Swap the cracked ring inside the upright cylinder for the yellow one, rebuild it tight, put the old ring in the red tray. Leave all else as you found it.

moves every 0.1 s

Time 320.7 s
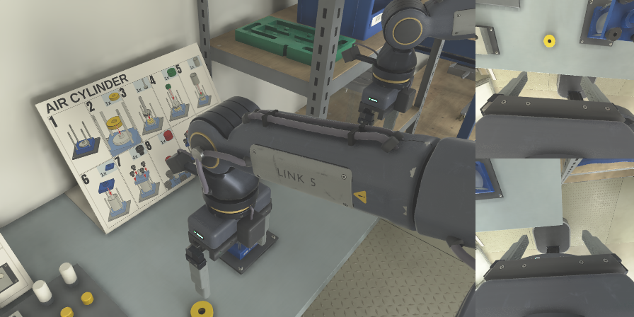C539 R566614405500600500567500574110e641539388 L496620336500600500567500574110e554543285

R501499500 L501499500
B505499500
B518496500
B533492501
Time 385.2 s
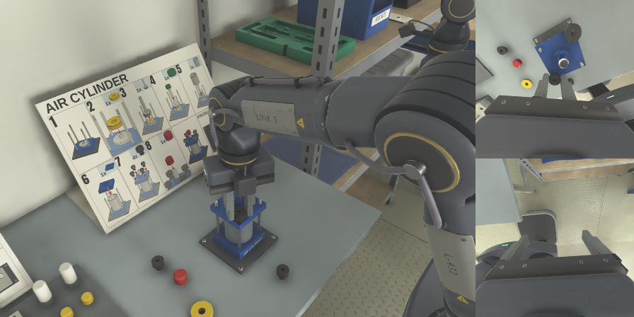C539 R602614434500600500567500575110e672541403 L499631372500600500592500539024e542544313

L501500499500439500500
L501500499500439500500
L501500499500439500500
L501500499500439500500
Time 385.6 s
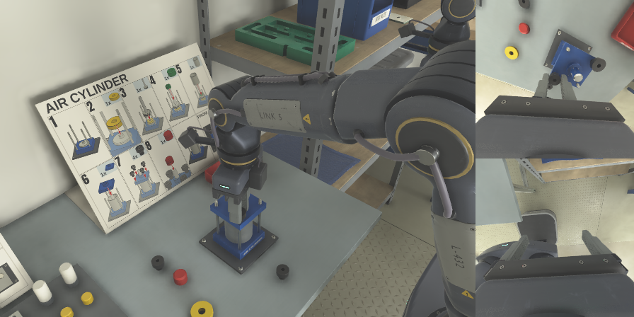C539 R602614434500600500567500575110e672541403 L499631372500600500527500596024e544543316

L501500499500437500500
L501500499500439500500
L501500499500440500500
L501500499500438500500
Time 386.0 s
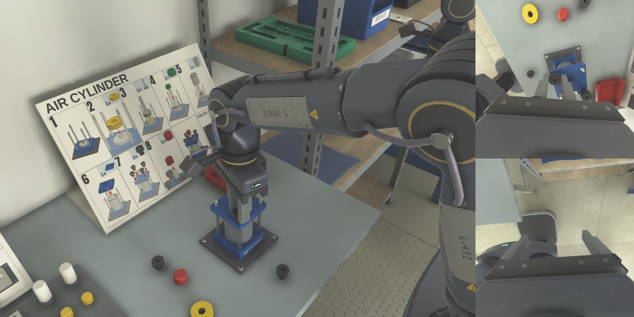C539 R602614434500600500567500575110e672541403 L499631372500600500441500581024e547542319

L501500499500438500500
L501500499500439500500
L501500499500443500514
L501500499500463500506
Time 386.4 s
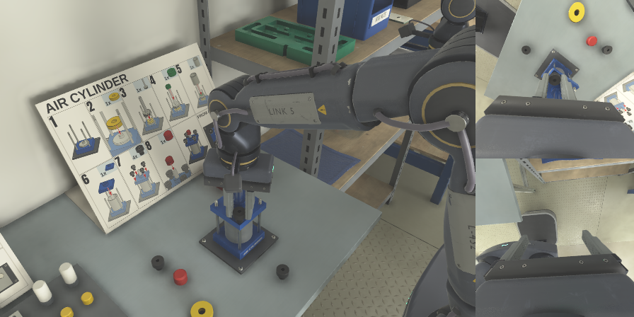C539 R602614434500600500567500575110e672541403 L499631372500600500401500511024e551541322

L501500499500486500500
hold
hold
hold
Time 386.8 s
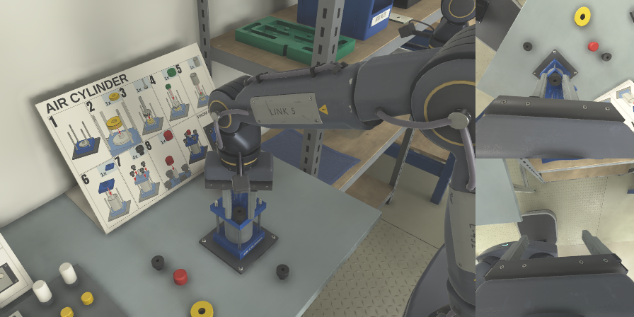C539 R602614434500600500567500575110e672541403 L499632372500600500400500506030e551541323

L500499500501504500500
L500499500501525500500
L500499499500548500500
L500499499500558501500
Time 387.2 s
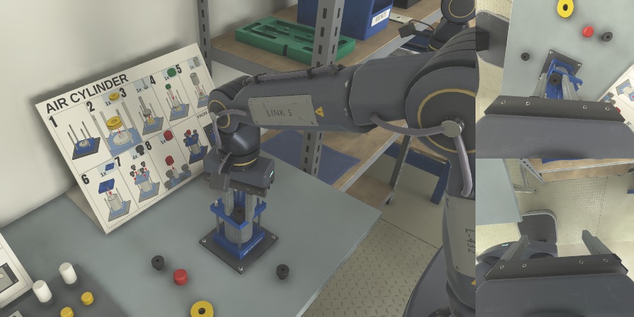C539 R602614434500600500567500575110e672541403 L499632372500600500413500549030e550541321

L501499499500561501500
L501499499500562500500
L501499499500562500500
L500500499500562500500
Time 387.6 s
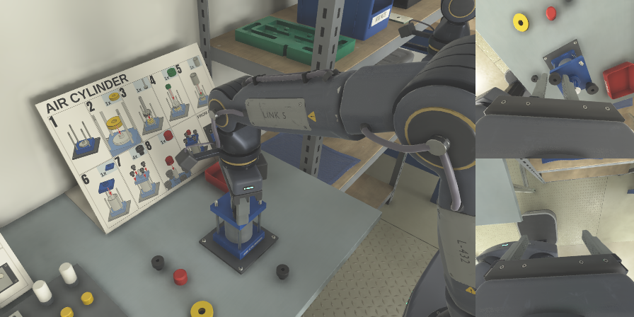C539 R602614434500600500567500575110e672541403 L499631372500600500485500599030e546542317

L501500499500561500500
L500499500500561500500
L501499500500561500500
L501500499500562501500
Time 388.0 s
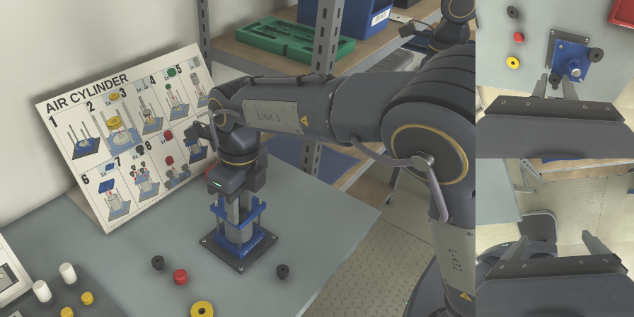C539 R602614434500600500567500575110e672541403 L499631372500600500567500574030e543543314

L501500499500562501500
L500499499500562500500
L500499500500561500500
L501500499500561500500
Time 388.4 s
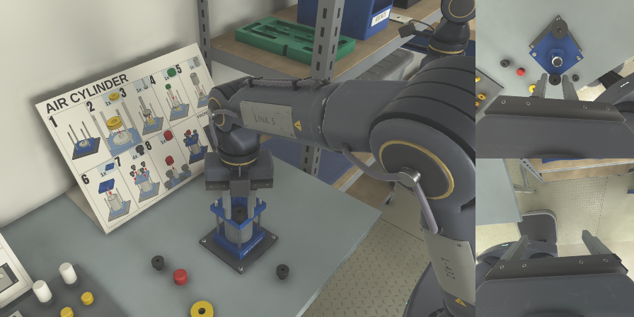C539 R602614434500600500567500575110e672541403 L499632372500600500600500493030e540544312

L501500499500561500500
L501499499500561500500
L501499500500562500500
L501499500500562501500
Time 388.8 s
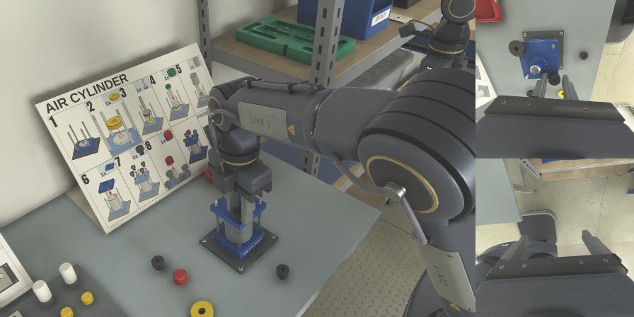C539 R602614434500600500567500575110e672541403 L499631372500600500557500418030e538545310

L500500499501562501500
L500500499500561500500
L501499499500556500470
L501499500500537500500
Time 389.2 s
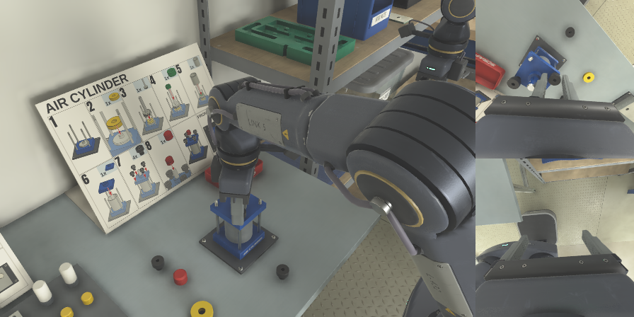C539 R602614434500600500567500575110e672541403 L499631372500600500477500403030e535547307

L501499499500515500500
hold
hold
hold
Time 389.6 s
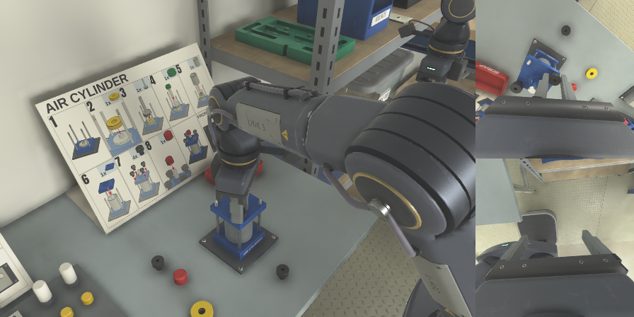C539 R602614434500600500567500575110e672541403 L499631372500600500472500404023e535547307

L500500499500496500500
L500499499500475500500
L500499499500452500500
L500499499500441500500
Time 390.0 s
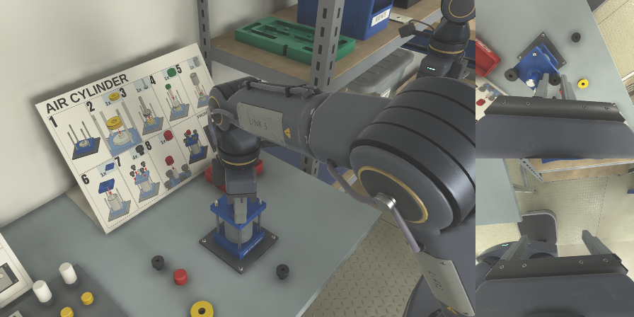C539 R602614434500600500567500575110e672541403 L499631372500600500518500402023e536546308

L500499499500440500500
L500499499500438500500
L500499499500438500500
L501499499500437500500
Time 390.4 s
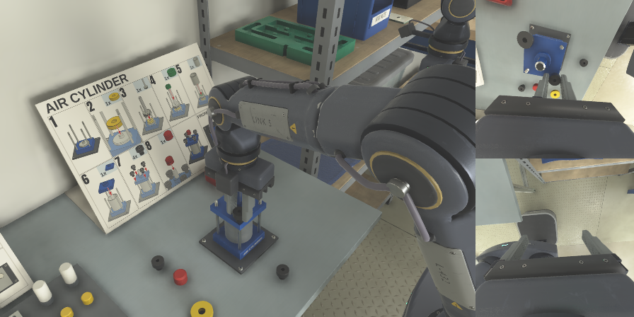C539 R602614434500600500567500575110e672541403 L499631372500600500588500453023e538545310

L501499498500438500500
L501499498500439500500
L501499498500439500500
L501499498500438500500
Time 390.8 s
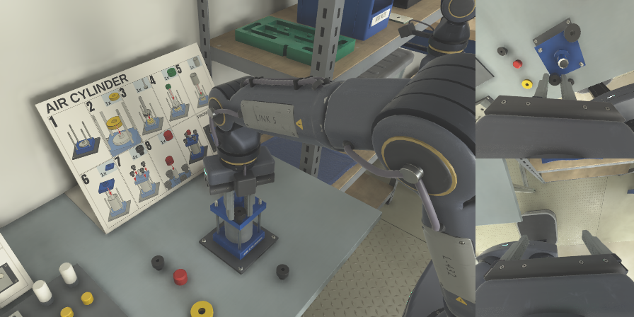C539 R602614434500600500567500575110e672541403 L499631372500600500592500539023e541544312

L501499498500438500500
L501499498500439500500
L501499499500439499500
L501499499500437499500
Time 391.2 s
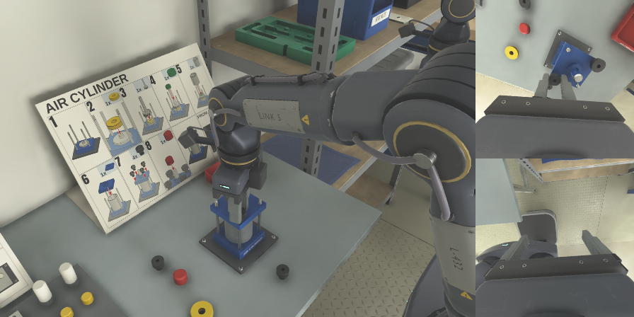C539 R602614434500600500567500575110e672541403 L499631372500600500526500597023e544543315

L502499499500438500500
L502499499500440500500
L502499499500439500500
L501499499501438500500
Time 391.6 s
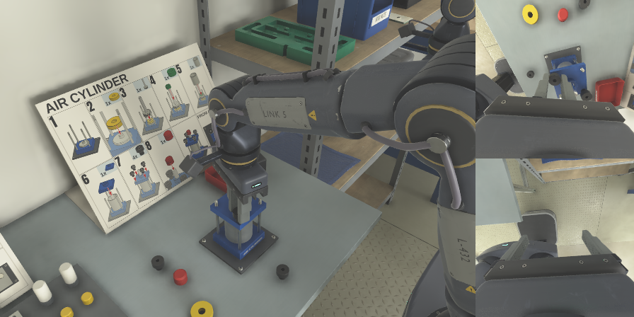C539 R602614434500600500567500575110e672541403 L499631372500600500441500581023e547542318

L501499499501438500500e510497511
L501499499501440500500
L501499499500443500514
L501499500500463500507
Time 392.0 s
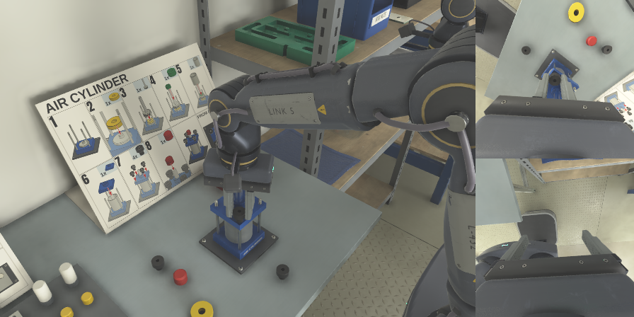C539 R602614434500600500567500575110e672541403 L499631372500600500401500511023e551541322

L501499500500485500500
hold
hold
hold
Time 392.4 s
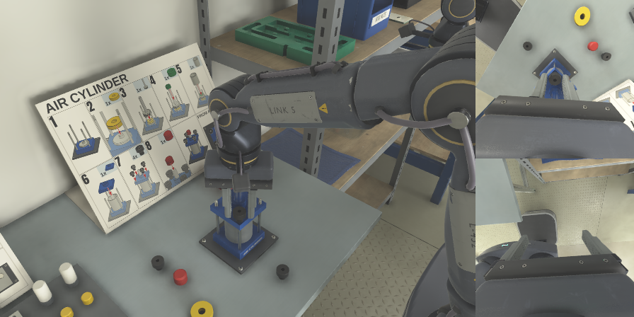C539 R602614434500600500567500575110e672541403 L499631372500600500400500506030e551541323

hold
hold
L501500499500525500500
L501500499500550500500
L500499498500561500500
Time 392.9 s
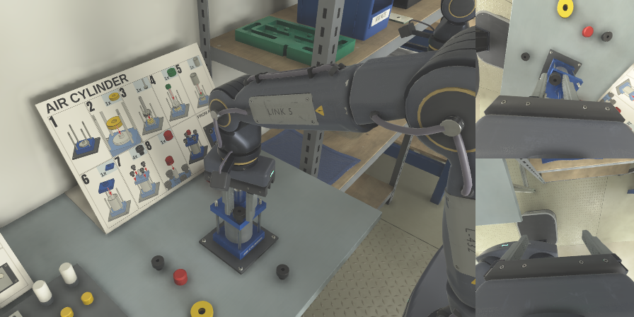C539 R602614434500600500567500575110e672541403 L499631372500600500413500549030e550541321

L500499499501561500500
L500499499501562500500
L501499499500562500500
L501499499500562501500
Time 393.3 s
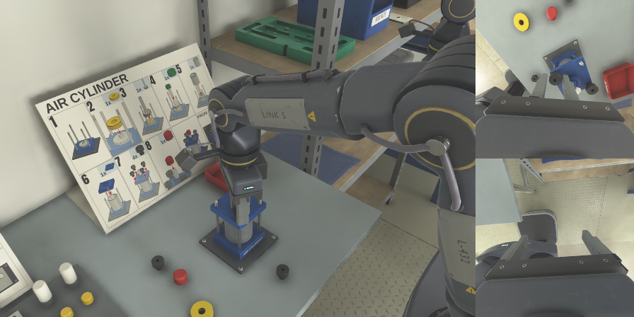C539 R602614434500600500567500575110e672541403 L499631372500600500485500599030e546542317

L501500500500562500500
L501500499500561500500
L500499500500562500500
L500499499500562501500
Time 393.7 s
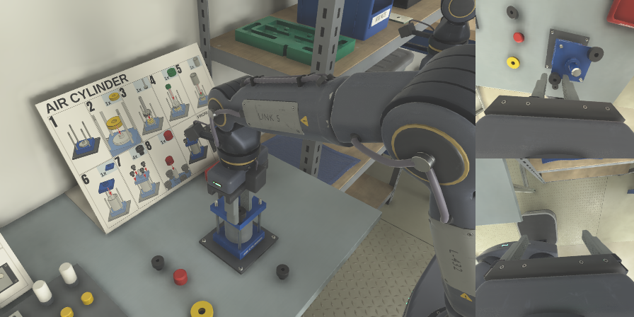C539 R602614434500600500567500575110e672541403 L499631372500600500568499574030e543543314

L501500499500561501500
L501500499500561500500
L501499500500561500500
L500499500500561500500
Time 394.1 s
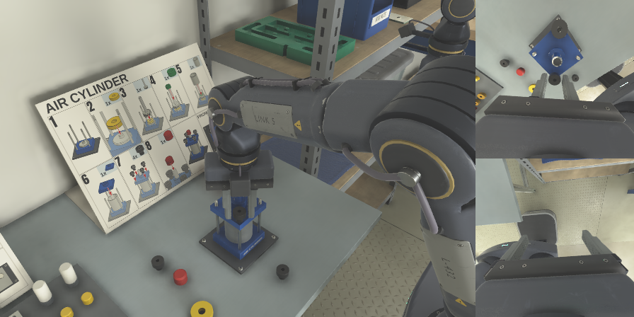C539 R602614434500600500567500575110e672541403 L499631372500600500600500493030e540544312

L501499499500562500500
L501499499500561501500
L501500499500562501500
L500500499500562500500
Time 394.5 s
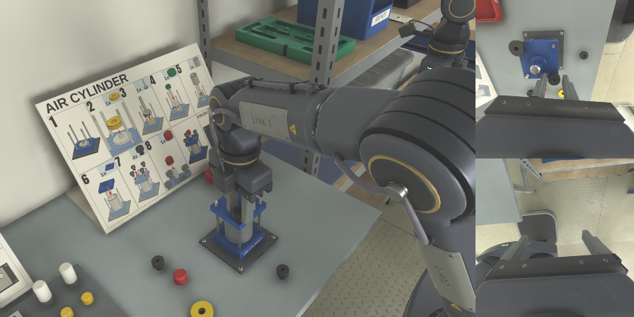C539 R602614434500600500567500575110e672541403 L499631372500600500557500418030e538545309

L500500500500562500500
L501499500500561500500
L501499499500557500470
L500499499500535500500
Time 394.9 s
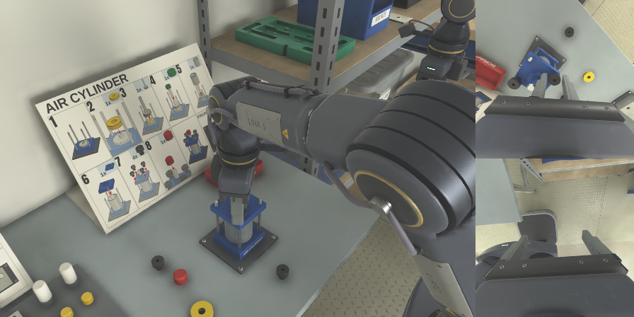C539 R602614434500600500567500575110e672541403 L499631372500600500477500403030e535547307

L501500499501513500500
hold
L501499499500500500500
hold
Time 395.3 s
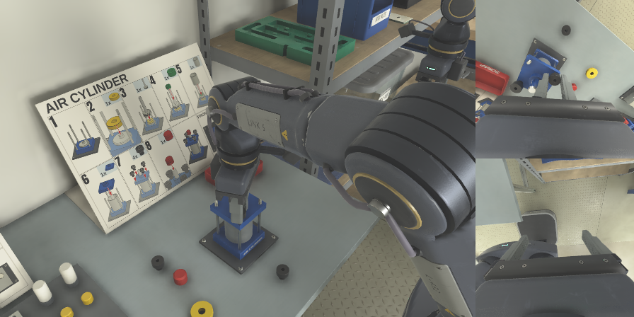C539 R602614434500600500567500575110e672541403 L499631372500600500472500404024e535547307

L501499499500496500500
L501499499500475500500
L501499499500452500500
L501499499500441500500
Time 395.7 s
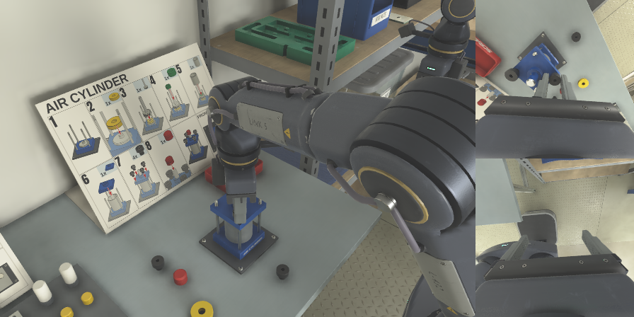C539 R602614434500600500567500575110e672541403 L499631372500600501518501402024e536546308

L501499499500439500500
L501499499500439500500
L501499499500438500500
L501499499500438499500
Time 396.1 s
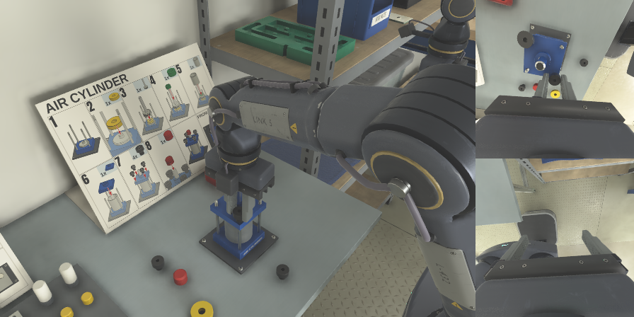C539 R602614434500600500567500575110e672541403 L499631372500600500588500452024e539545310

L501499499500438499500
L501499499500438499500
L501499499500439499500
L501499499500440499500
